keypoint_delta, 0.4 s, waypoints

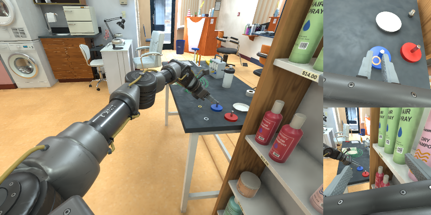R 325 78 223, 23 7 97, 94 -28 -20, 110. L 267 388 704, 78 62 7, 9 0 -100, 19. Camera 438, 0 53 85, 100 0 0

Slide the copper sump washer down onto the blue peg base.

R500500500 L515481495500501504501500495
